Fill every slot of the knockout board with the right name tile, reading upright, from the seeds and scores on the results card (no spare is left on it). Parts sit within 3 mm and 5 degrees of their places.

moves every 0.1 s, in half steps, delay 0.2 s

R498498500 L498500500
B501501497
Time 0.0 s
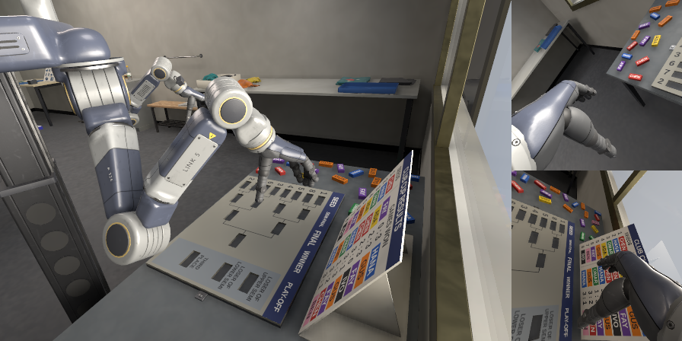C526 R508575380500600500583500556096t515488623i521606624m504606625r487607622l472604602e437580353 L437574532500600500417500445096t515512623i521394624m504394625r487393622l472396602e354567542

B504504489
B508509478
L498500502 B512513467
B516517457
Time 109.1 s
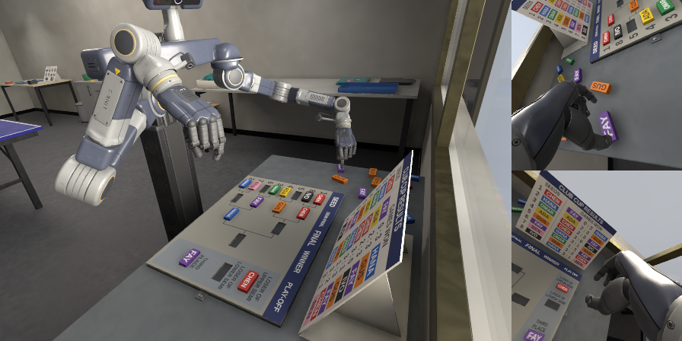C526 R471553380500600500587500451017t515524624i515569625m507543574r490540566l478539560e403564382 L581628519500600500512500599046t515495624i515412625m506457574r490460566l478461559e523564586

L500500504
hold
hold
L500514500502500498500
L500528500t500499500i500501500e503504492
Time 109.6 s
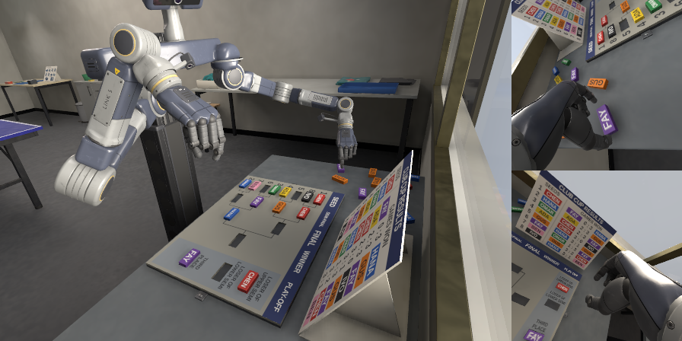C526 R471553380500600500587500451017t515524624i515569625m507543574r490540566l478539560e403564382 L582630521499600499516501599046t515495624i515412625m506457574r490460566l478461559e525564583

L498526500t500494500i500505500m500500499r500500499e503506492
L498516500t500496500i500503500m499500500r499500500
L498508500t500495500i500504500m499500500r500500501
Lt500496500i500505500m500500499r501500500
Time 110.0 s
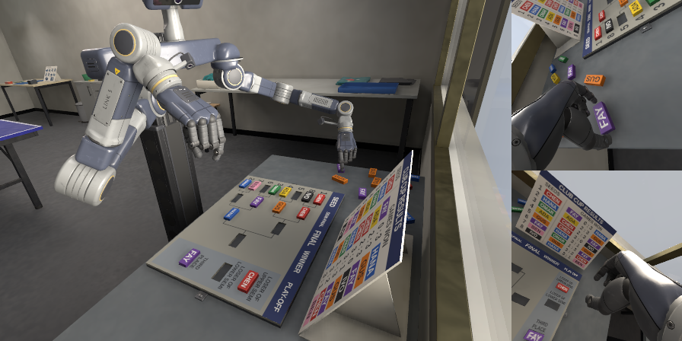C526 R471553380500600500587500451017t515524624i515569625m507543574r490540566l478539560e403564382 L582634521500600500516500599043t515493624i515414625m506457574r490460566l478461559e525565582

Lt500498500i500502500m501500500r501500500
Lt500496500i500504500r500500499
Lt501490500i501509500m500500498r499500497l501500498
L498496502t501486499i501513499m500500497
L498480502t501489499i501511499m500500497r500500497l501500497
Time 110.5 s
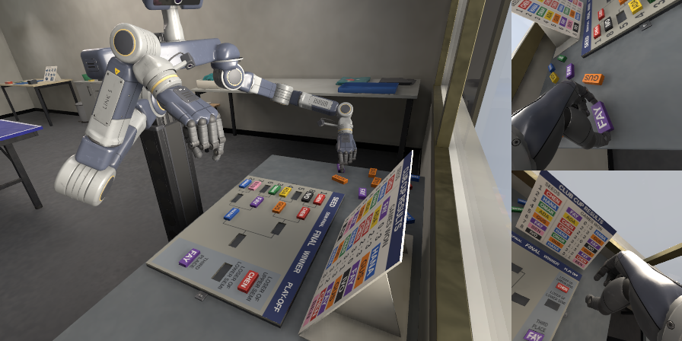C526 R471553380500600500587500451017t515524624i515569625m507543574r490540566l478539560e403564381 L582635521500600500516500599037t515489624i515417625m506457574r490460566l478461559e525566582

L496464498m500500497r500500497
L479462491500502500500t500493500i500508500m500500497l501500498
L457470483500506500500t500495500i500505500m500500497r500500497l500500498
L430480472500508500500t500496500i500504500m500500497r500499498e480494527
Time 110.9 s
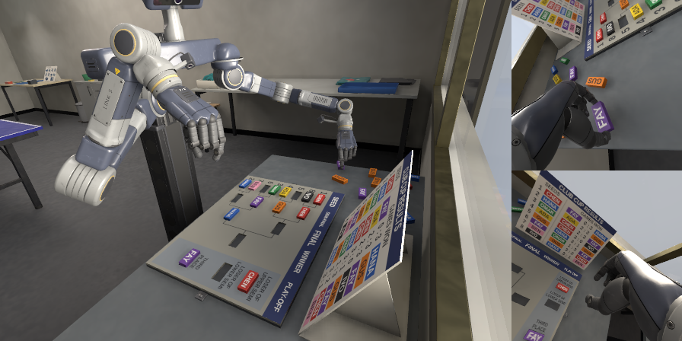C526 R471553380500600500587500451017t515524624i515569625m507543574r490540566l478539560e403564381 L581630521500600500517500599036t515489624i515418625m506456570r490460562l479461556e525564583

L409488462500510500500t500497500i500503500m500500499l500499499e476496530
L393494455500512500500t500496500i500504500m500500501r500499500l500499500e474504526
L385498449500514502500t500494500i501506500e475508520
L381498450500514502500t500492499i501508499m500499500e481508513
